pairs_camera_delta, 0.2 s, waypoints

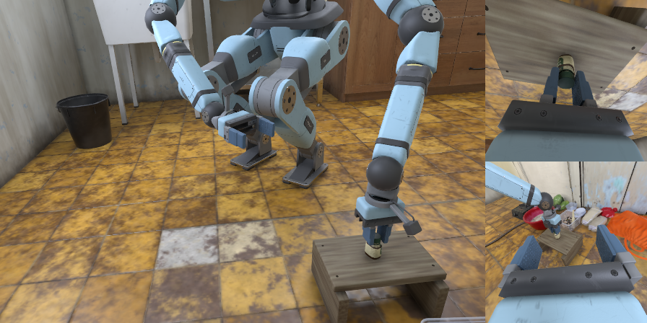R 36 -70 872, 67 38 -64, -74 33 -59, 94. L 325 182 821, 5 90 44, -99 11 -10, 26. Camera 737, -5 -90 -44

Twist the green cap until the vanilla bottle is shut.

R: position x=+0 y=+0 z=+0 rotation rx=+0.0 ry=+0.0 rz=+0.0 | L: position x=+0 y=+2 z=+1 grip=+20
